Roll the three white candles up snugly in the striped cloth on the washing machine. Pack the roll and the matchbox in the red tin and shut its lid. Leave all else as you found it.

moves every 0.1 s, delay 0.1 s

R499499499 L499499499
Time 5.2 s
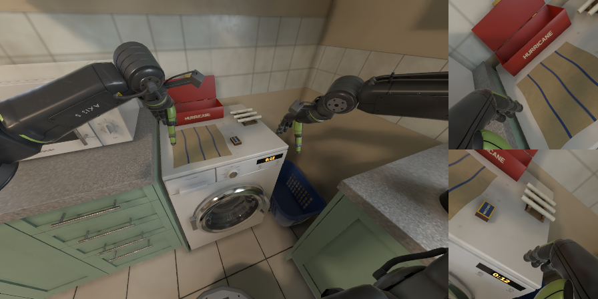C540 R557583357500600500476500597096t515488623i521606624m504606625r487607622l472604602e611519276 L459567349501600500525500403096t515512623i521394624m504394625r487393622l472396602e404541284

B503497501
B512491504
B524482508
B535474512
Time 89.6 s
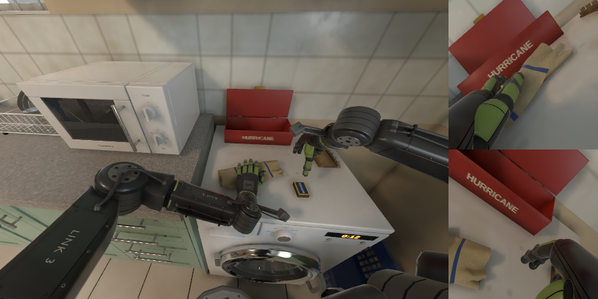C540 R565592339500600500514500599092t515493624i524600626m507601626r490540566l478539560e624555272 L525628342509588547483548414030t556396573i527355594m504347602r483355598l460377585e444570296

L499463500i500501503e487510498
L496448494t500500501i500500502e486508498
L492446492t501500499i500499500e486510497
L479454488498500500500e479503497
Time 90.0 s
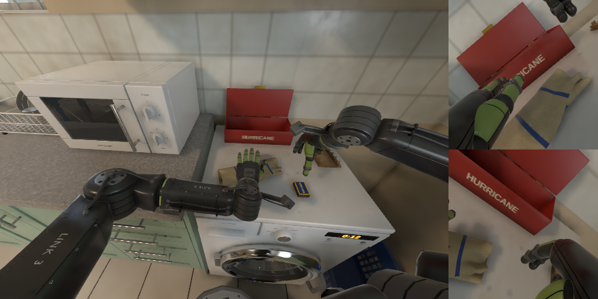C540 R565591339500600500514500599092t515493624i524600626m507601626r490540566l478539560e624555272 L524610340509588546483547413030t555396575i527356597m504347602r483355598l460377586e438574295

L463464484495499501500
L452473481493498501500
L448479479492498501500
R485500504500498500500 L447482478491498502500e454487488
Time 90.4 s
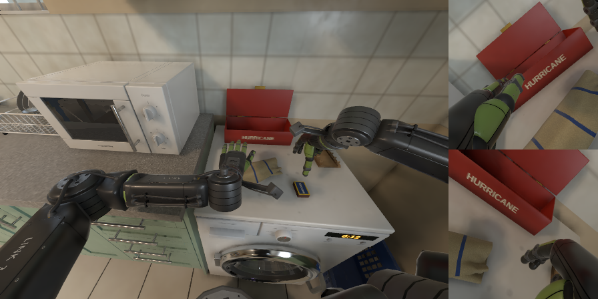C540 R565592339500600500514500599092t515493624i524600626m507601626r490540566l478539560e624555272 L505598332507592538484538409030t555396574i527356597m504347602r483355598l460377586e421571292

R467501512500495500500 L446482478491499502500e454484484
R456502517500494500500 L446482479492499501500e455485480
R453503518500494500500 L445483479492498501500e454487475
R453503516501494500500 L445483478491498502500
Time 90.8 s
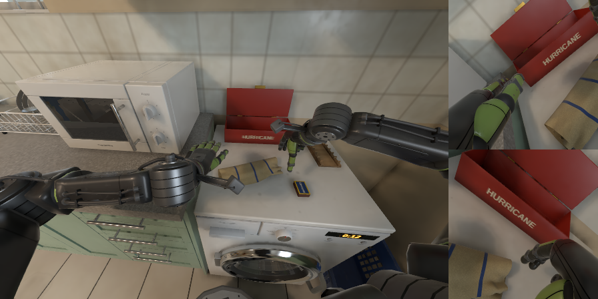C540 R548593346500600499506501600092t515493624i524600626m507601626r490540566l478539560e616548287 L482590323505596526486527405030t556396574i527356597m504347602r483355598l460377586e400565284

R454504513501493500500 L446482478491498502500
R455508508501493500500 L447484478491498501500
R456510503501494500500 L447483478491498501500
R470508500500496500500 L446483478491499502500
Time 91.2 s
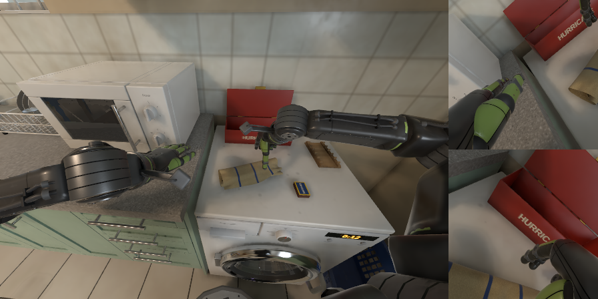C540 R529597351500600500496500600092t515493624i524600626m507601626r490540566l478539560e604545302 L459584314502599514488514402030t556396574i527356597m504347602r483355598l460377586e383561268

R487503499 L446482478492499502500
L447482479492498501500
L448483479491498501500
L463488485
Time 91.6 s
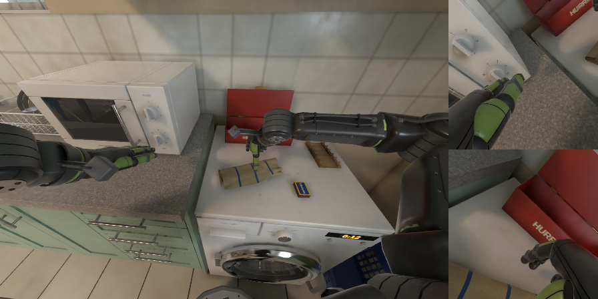C540 R526598351500600500495500600092t515493624i524600626m507601626r490540566l478539560e602545304 L436577304500600502489502401030t556396574i527356597m504347602r483355598l460377586e370558246

L484494494497499501500
L498499499
Le499497499
hold
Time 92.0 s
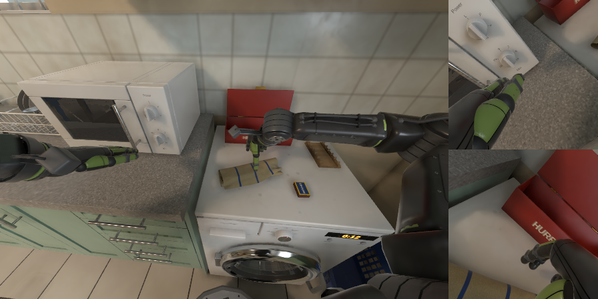C540 R526598351500600500495500600092t515493624i524600626m507601626r490540566l478539560e602545304 L432576303500600499490499401030t556396574i527356597m504347602r483355598l460377586e369557243

hold
hold
hold
R503513498501489500500t500497500i500503500m500503500
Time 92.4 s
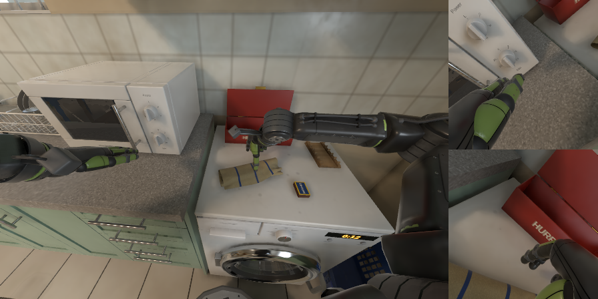C540 R526598351500600500495500600092t515493624i524600626m507601626r490540566l478539560e602545304 L432576303500600499490499400030t556396574i527356597m504347602r483355598l460377586e369557243

R504527497502480501500
R504532497502484501500t500497500
R503529498501493501500e505510496
R501522498500498500500
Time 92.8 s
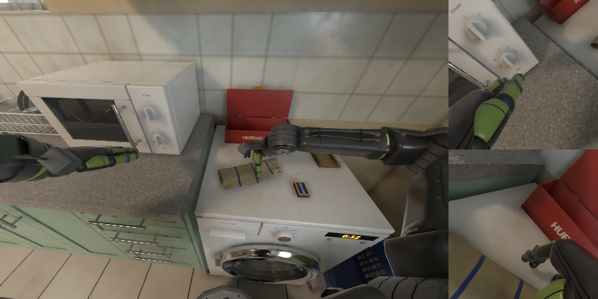C540 R527610350499600501474499597096t515490624i524603625m507603626r490540566l478539560e606551300 L432575303500600499490499400030t556396574i527356597m504347602r483355598l460377586e369557243

R500515499
R500507499
hold
hold
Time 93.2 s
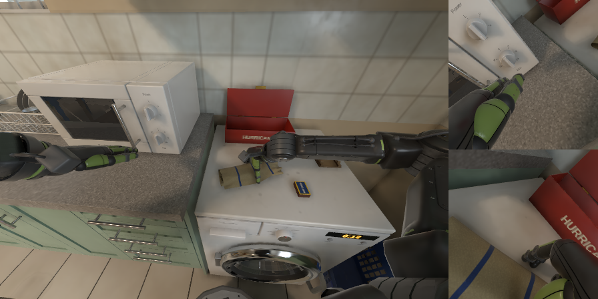C540 R527614350500600501473499596096t515490624i524603625m507604626r490540566l478539560e606552301 L432575303500600499490499400030t556396574i527356597m504347602r483355598l460377586e369557243

R500500499
Rt500508501i500494501m500495500
Rt500514501i500488500m500489500
Ri500489500m500488500
Ri500491499m500488500
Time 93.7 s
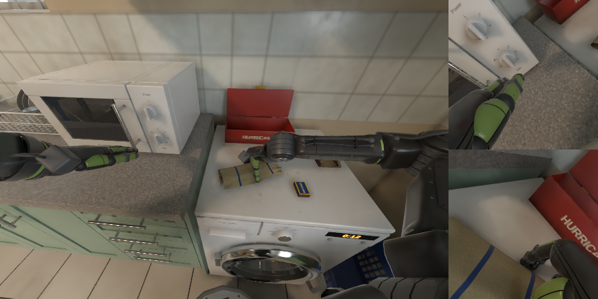C540 R527614350500600501474499596080t515498625i523592626m507595625r490540566l478539560e606552301 L432575303500600499490499400030t556396574i527356597m504347602r483355598l460377586e369557243

Ri500489500m500488500
Rt500505499i500488500m500488500
Rt500509499i500488500m500488500
Rt500511500i500489500m500488500
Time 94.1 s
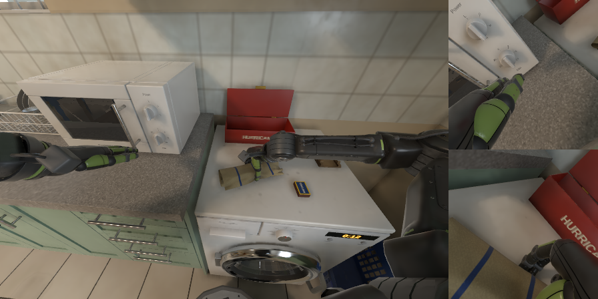C540 R527614350500600501474499596061t515504625i524580626m507581625r490540566l478539560e606552301 L432575303500600499490499400030t556396574i527356597m504347602r483355598l460377586e369557243

Rt500511500i500495500m500495500
Rt501500500i500499500m500494500
Rt500504500i500497499m499498499
Rt501510500i499494499m499495499r500501498l501500498
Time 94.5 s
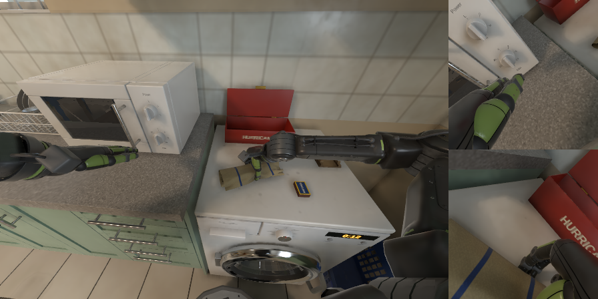C540 R527614350500600502474498596061t515503624i524578626m507579626r490540566l478539560e606552301 L432575303500600499490499400030t556396574i527356597m504347602r483355598l460377586e369557243

Rt501517500i499492499m499493498r500500497
Rt501518500i499492499m500492498r500500497l501500497
Rr500500497
Rr500500497l501500498
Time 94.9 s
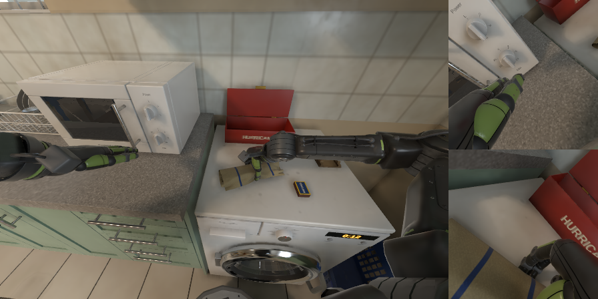C540 R527614350500600501474499596060t515504624i523578625m506579625r490540562l479539556e606552301 L432575303500600499490499400030t556396574i527356597m504347602r483355598l460377586e369557243

Rr500500497l500500498
Rr500500497l500500498
Rl500500498
Rr500501497l500501498
Rl500501498
R500499499l500501498
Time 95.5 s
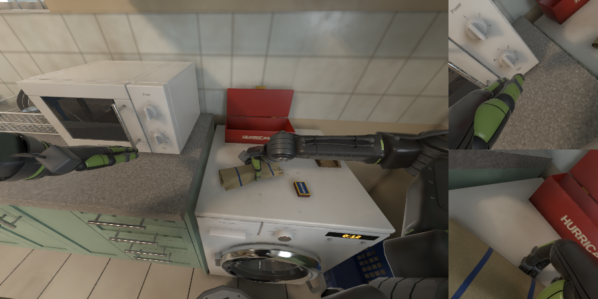C540 R527614350500600501474499596060t515504624i523578625m506579625r490540558l479540553e606552301 L432575303500600499490499400030t556396574i527356597m504347602r483355598l460377586e369557243

R500497499r500501498
R500491499l500501499
R500479500r499501499l500501499
R501468502r499502499
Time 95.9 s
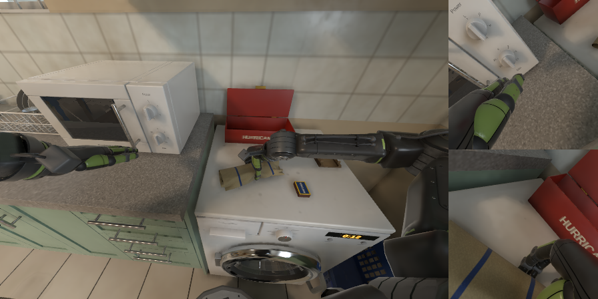C540 R527610350500600501474499596059t515504624i523578625m506579625r490542556l478541551e606551300 L432575303500600499490499400030t556396574i527356597m504347602r483355598l460377586e369557243

R503462508500501500500
R506462516500503500500
R508465526500505500500e494486503
R510468533500506500500e492486505
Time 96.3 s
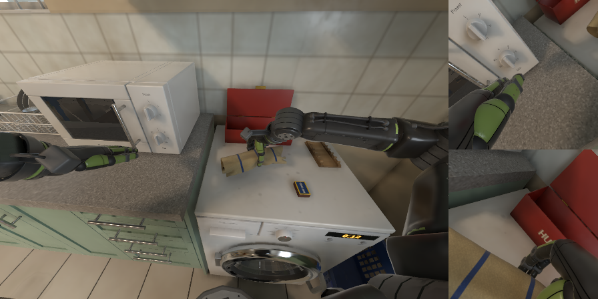C540 R530595357500600501478499598059t515504624i523578625m506579625r490543556l478542551e606546300 L432575303500600499490499400030t556396574i527356597m504347602r483355598l460377586e369557243

R512471537501507500500e490490507
R513475540501507500500e488490508
R513481543501507501500
R512486545501507501500
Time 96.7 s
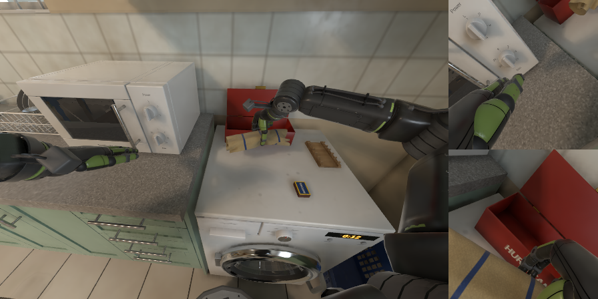C540 R535585375499600502488498599059t515504624i523578625m506579625r490543556l478542551e601542304 L432575303500600499490499400030t556396574i527356597m504347602r483355598l460377586e369557243

R512493546501508500500
R512497547501507500500
R513500546501507500500
R513500546501507500500
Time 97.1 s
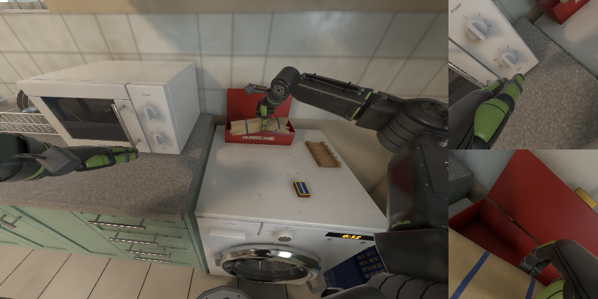C540 R541584396499600502499498600059t515504624i523578625m506579625r490543556l478542551e591542311 L432575303500600499490499400030t556396574i527356597m504347602r483355598l460377586e369557243

R512499546501507500500e465500517
R511499543501507500500
R507498527
R503500509
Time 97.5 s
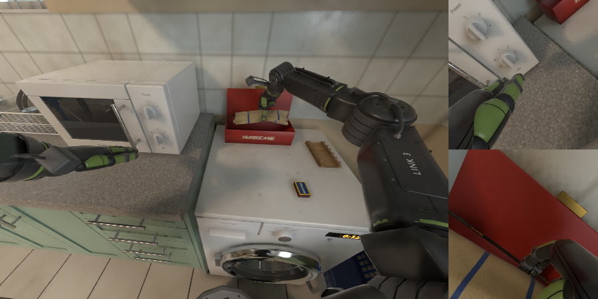C540 R545583412499600502507498600059t515504624i523578625m506579625r490543556l478542551e577543317 L432575302500600499490499400030t556396574i527356597m504347602r483355598l460377586e369557243

hold
hold
hold
hold
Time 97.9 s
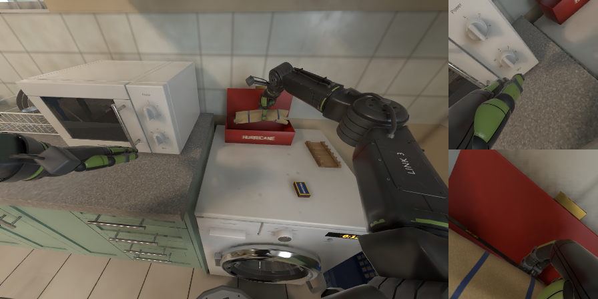C540 R546584413500600503507497600059t515504624i523578625m507579625r490543556l478542551e577543318 L432575302500600499490499400030t556396574i527356597m504347602r483355598l460377586e369557243

R500514498
R501529496
R502538497
R501538498
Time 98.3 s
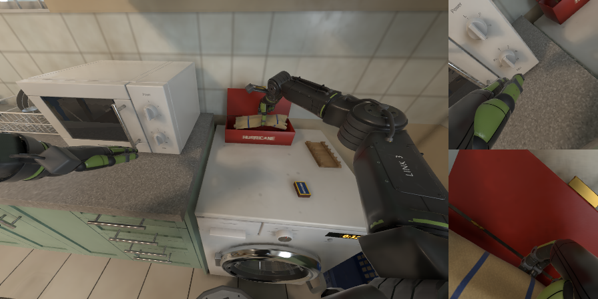C540 R546594412500600503507497600059t515504624i523578625m507579625r490543556l478542551e579548317 L432575303500600499490499400030t556396574i527356597m504347602r483355598l460377586e369557243

R500536499500501500500
R500532499
R500526499e498510501
R500520498e498506501
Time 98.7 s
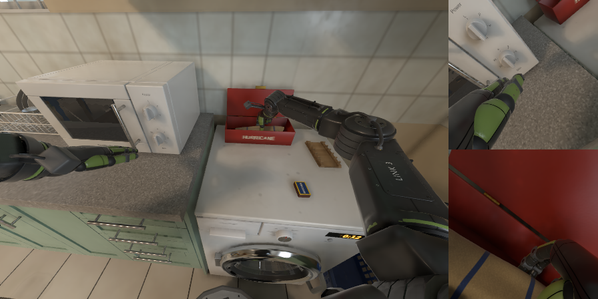C540 R546610412500600503508497600059t515504624i523578625m507579625r490543556l478542551e579554318 L432575303500600499490499400030t556396574i527356597m504347602r483355598l460377586e369557243

R500509498
R500502498
R500499499
hold
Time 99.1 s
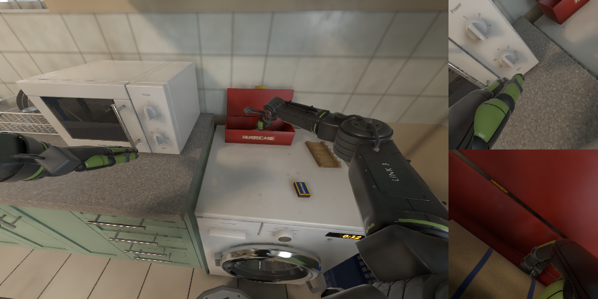C540 R546612412500600503508497600059t515504624i523578625m507579625r490543556l478542551e579555318 L432575303500600499490499400030t556396574i527356597m504347602r483355598l460377586e369557243

hold
Rt501514500i500495499m500495499r500500501l500500501
Rt500507500i500503500m500504500r500500503
Rt500499500i500511500m500511500r500499506l501497505
Rt500498500i500512500m500512500r500498508l501498505
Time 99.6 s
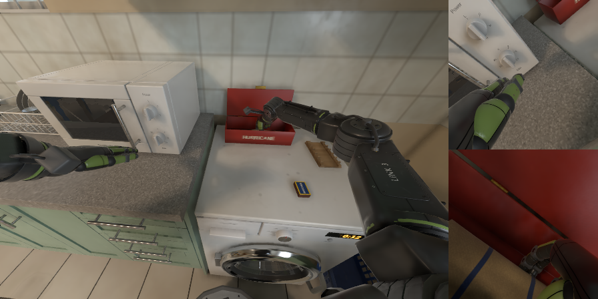C540 R546612412500600503508497600062t515506624i524583625m507583625r490543559l478541553e579555318 L432575303500600499490499400030t556396574i527356597m504347602r483355598l460377586e369557243

Rt500496500i500509500l500499503
Rr500498503l500500502
Ri500501500r500500502l500500502
Rr500500502
R500484499r500500501l501500502
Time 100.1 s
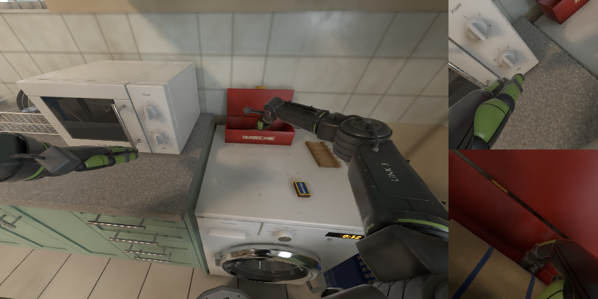C540 R546612412500600503508497600074t515502624i524592625m507591625r490540565l478540558e579555318 L432575303500600499490499400030t556396574i527356597m504347602r483355598l460377586e369557243

R500464499m499501500
R500452499
R501450498
R503455487499499500500
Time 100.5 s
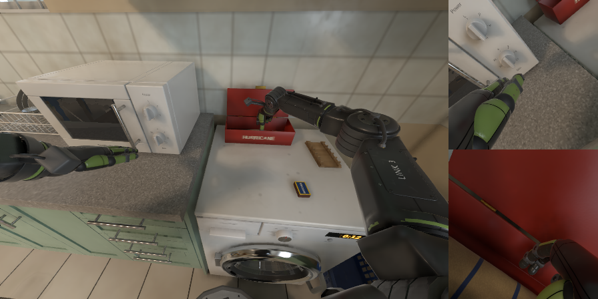C540 R546598412500600503508497600075t515502624i524592625m506592625r490540566l479539559e579548317 L432575303500600499490499400030t556396574i527356597m504347602r483355598l460377586e369557243

R507463472498499500500m501499500e524478485
R513476457498499500500
R516489446497499500500
R518498440495499500500
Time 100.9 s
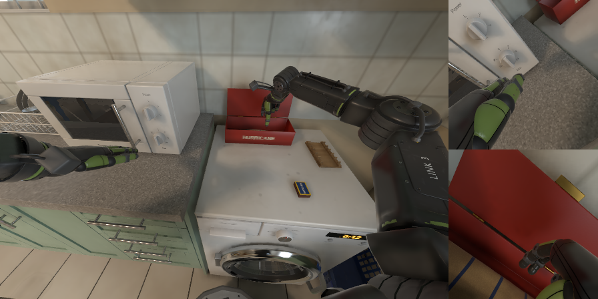C540 R550585399500600501507499600075t515502624i524592625m507591625r490540566l479539559e595542308 L432575303500600499490499400030t556396574i527356597m504347602r483355598l460377586e369557243

R517500440495499500500
R516502442496499500500
R515505444496499500500e533507467
R515509447e529508467
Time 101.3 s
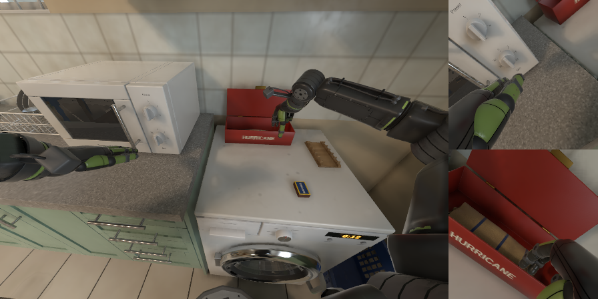C540 R556585374500600496506504600074t515502624i524592625m507591625r490540566l479539559e611545294 L432575303500600499490499400030t556396574i527356597m504347602r483355598l460377586e369557243

R514513450
R513515453
R512516455
R512517455
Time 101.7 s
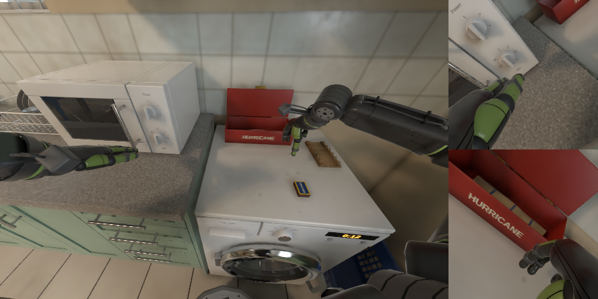C540 R562591353499600494505506600074t515502624i524592625m507591625r490540566l479539559e621552280 L432575303500600499490499400030t556396574i527356597m504347602r483355598l460377586e369557243

R512516455
R512515455
R512515456
R508511469
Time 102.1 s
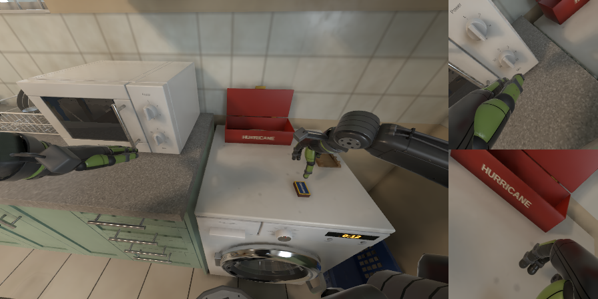C540 R567598334499600494505506600074t515502624i524592625m507591625r490540566l479539559e628560263 L432575303500600499490499400030t556396574i527356597m504347602r483355598l460377586e369557244

R503504487
R500500498
hold
hold
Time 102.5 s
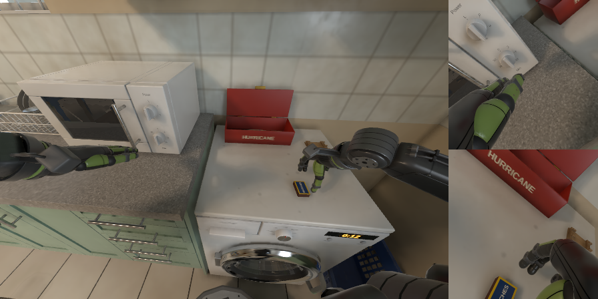C540 R569600328499600494505506600074t515502624i524592625m507591625r490540566l479539559e628561260 L432575303500600499490499400030t556396574i527356597m504347602r483355598l460377586e369557244

hold
R498513499500500499500
R496526499
R497528499499499499500
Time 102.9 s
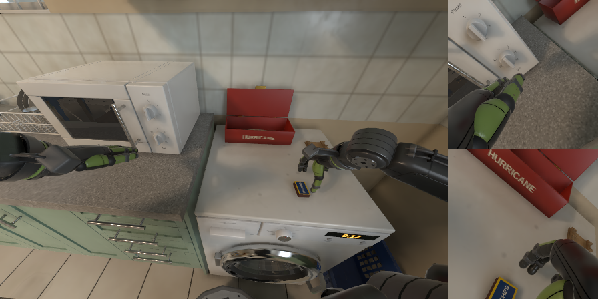C540 R568604328500600493505507600074t515502624i524592625m507591625r490540566l479539559e628561260 L432575303500600499490499400030t556396574i527356597m504347602r483355598l460377586e369557244

R499523500
R500513500
R500504499
hold
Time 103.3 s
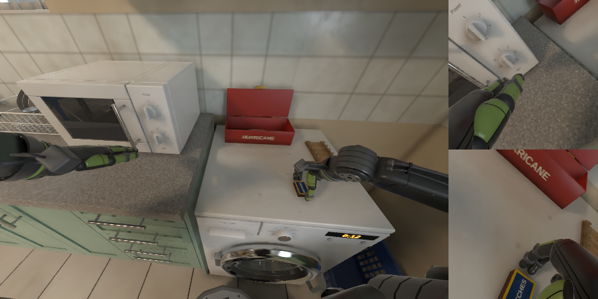C540 R568613328500600492504508600074t515502624i524592625m507591625r490540566l479539559e628561260 L432575303500600499490499400030t556396574i527356597m504347602r483355598l460377586e369557244

hold
Rt500506500i500494500m500494500
Rt500512500i500488500m500488500
Rt500512500i500488500m500488500
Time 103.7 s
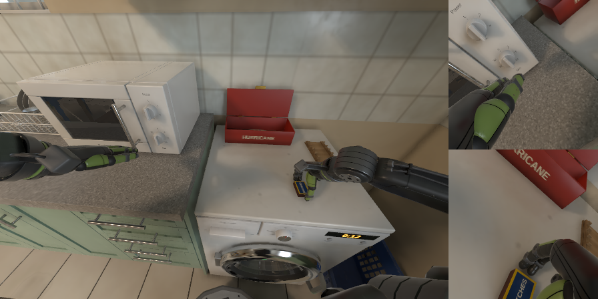C540 R568613328500600493504507600063t515507625i524586625m507585625r490540566l479539559e628561260 L432575303500600499490499400030t556396574i527356597m504347602r483355598l460377586e369557244

Rt500511500i500489500m500489500
Rt500498500i500495500m499500500
Rt500502500i500499500m499499500
Rt501508499i500499499m500498499r500500498l500500499
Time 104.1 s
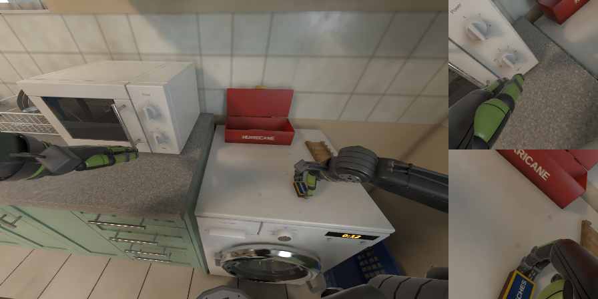C540 R568613328500600493504507600054t515510625i524579626m506580626r490540566l479539559e628561260 L432575303500600499490499400030t556396574i527356597m504347602r483355598l460377586e369557244

Rt501514499i499497500m500495499r500500497l500500497
Rt501512499l501500497
Rt500512499i499493500m500492499r500500497
Rr500500497l501501498
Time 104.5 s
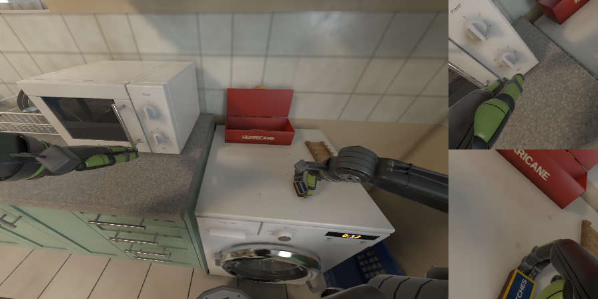C540 R568613328500600493504507600052t515513624i523580626m506579625r490540563l479539556e628561260 L432575303500600499490499400030t556396574i527356597m504347602r483355598l460377586e369557244

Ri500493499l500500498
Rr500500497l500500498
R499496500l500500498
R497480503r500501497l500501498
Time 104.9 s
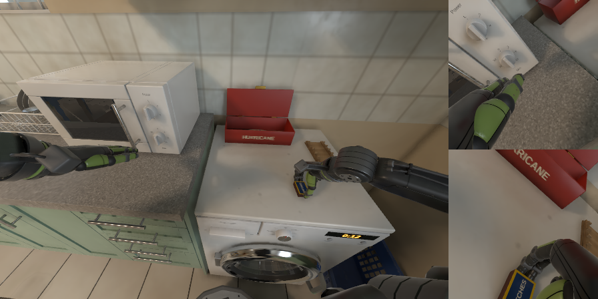C540 R568612328500600493504507600051t515512624i524579626m506579626r490540560l479540553e628561260 L432575303500600499490499400030t556396574i527356597m504347602r483355598l460377586e369557244

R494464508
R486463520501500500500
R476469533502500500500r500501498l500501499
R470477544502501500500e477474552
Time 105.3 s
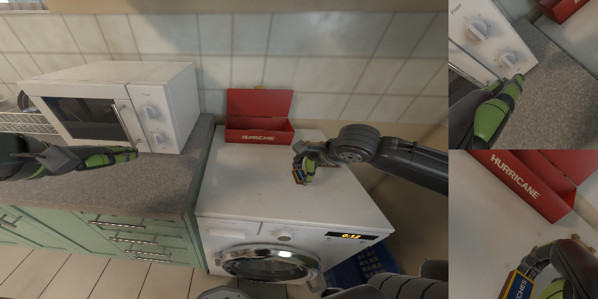C540 R562598337500600494505506600042t515518624i524575625m506575625r490541557l478541552e625556272 L432575303499600499490499400030t556396574i527356597m504347602r483355598l460377586e369557244

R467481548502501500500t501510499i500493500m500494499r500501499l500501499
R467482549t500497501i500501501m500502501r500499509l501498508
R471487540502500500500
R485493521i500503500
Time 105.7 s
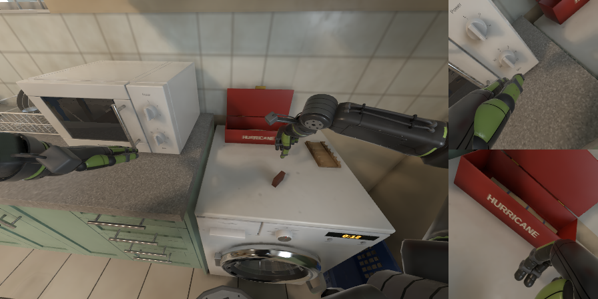C540 R549591357501600496505504600036t515522624i523573626m506573625r490540563l479539557e613546292 L432575303500600499490499400030t556396574i527356597m504347602r483355598l460377586e369557243

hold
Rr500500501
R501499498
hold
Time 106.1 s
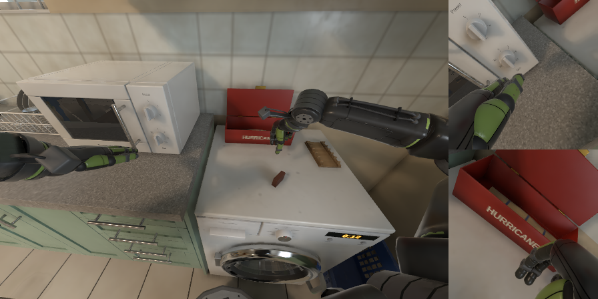C540 R548591358501600497506503600039t515520625i523574625m506574625r490540566l479539559e612546293 L432575303500600499490499400030t556396574i527356597m504347602r483355598l460377586e369557243

Rt500499500i500501500
R500500495500505500500t500487500i500513500m500512500
R502502488501511500500t500480500i500520500m500520500
R502503484502515499500
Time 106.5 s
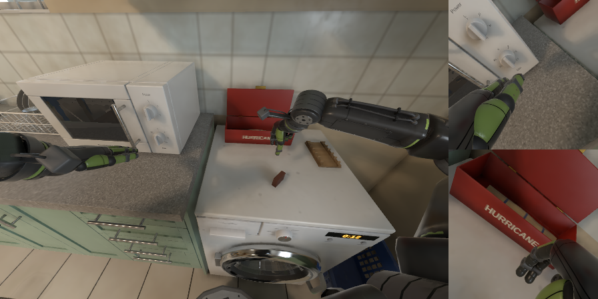C540 R548591356500600498513502599062t515509625i524586626m506585626r490540566l479539559e612546293 L432575303500600499490499400030t556396574i527356597m504347602r483355598l460377586e369557243

R502504483502517499500
R501504483501517499500
R501505483501517499500
R501505483501517499500
